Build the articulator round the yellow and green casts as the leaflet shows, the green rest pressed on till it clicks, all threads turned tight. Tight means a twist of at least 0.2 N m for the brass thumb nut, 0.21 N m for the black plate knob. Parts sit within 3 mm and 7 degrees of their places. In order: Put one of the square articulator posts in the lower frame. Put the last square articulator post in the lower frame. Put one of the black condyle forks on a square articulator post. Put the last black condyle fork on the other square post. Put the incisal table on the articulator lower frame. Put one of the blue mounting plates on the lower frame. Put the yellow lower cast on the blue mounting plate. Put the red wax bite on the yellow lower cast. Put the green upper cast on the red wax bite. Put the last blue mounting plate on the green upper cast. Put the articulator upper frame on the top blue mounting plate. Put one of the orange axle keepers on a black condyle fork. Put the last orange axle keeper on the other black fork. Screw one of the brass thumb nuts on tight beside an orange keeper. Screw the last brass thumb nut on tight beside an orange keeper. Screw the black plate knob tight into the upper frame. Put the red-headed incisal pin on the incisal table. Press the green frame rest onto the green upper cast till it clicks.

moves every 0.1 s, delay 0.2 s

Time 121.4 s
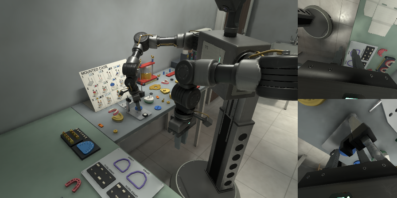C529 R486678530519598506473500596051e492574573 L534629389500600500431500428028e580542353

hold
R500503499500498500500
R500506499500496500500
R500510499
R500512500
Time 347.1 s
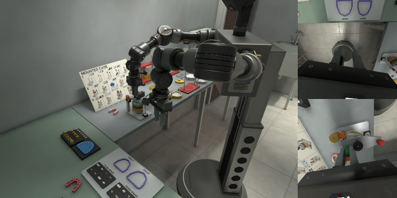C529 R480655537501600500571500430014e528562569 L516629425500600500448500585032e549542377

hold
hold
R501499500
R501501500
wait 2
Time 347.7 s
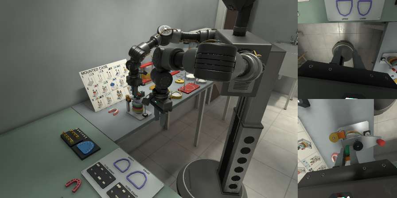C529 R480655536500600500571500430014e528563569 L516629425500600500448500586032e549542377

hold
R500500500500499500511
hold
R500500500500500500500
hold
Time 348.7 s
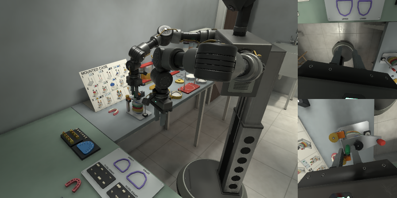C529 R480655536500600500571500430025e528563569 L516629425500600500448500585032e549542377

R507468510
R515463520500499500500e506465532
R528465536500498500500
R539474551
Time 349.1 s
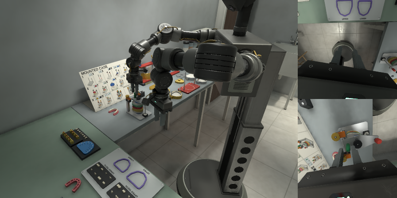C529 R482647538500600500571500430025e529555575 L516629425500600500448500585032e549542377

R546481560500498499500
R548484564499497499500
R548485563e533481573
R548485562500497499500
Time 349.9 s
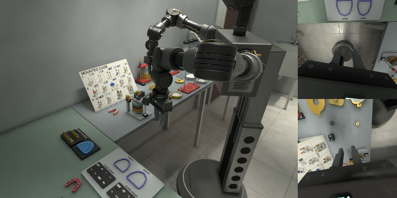C529 R516631583500600500576500435025e552540628 L516629425500600500448500585032e549542377

R544489558501498499500
R538494548500498499500
R527502534500498499500
R516509521
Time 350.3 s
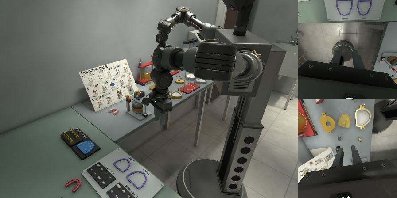C529 R530626603499600500577500437025e572539647 L516629425500600500448500586032e549542377

R507509510
hold
hold
hold
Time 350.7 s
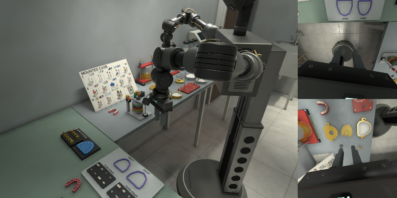C529 R536629610500600499578500438025e578542651 L516629425500600500448500585032e549542377

hold
hold
hold
hold
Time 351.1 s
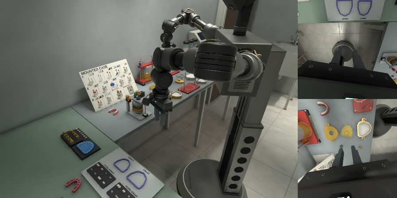C529 R536629610500600500578500438025e577542651 L516629425500600500448500585032e549542377

hold
hold
hold
hold
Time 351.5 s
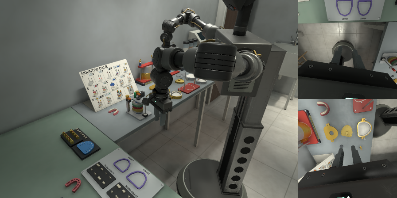C529 R536629610500600500578500438025e577542651 L516629425500600500448500586032e549542377

hold
hold
hold
hold
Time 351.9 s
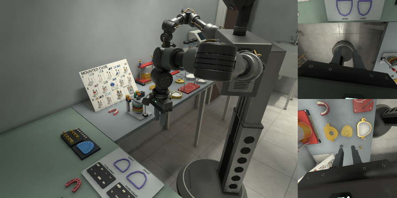C529 R536629610500600500578500438025e577542651 L516629425500600500448500586032e549542377

done
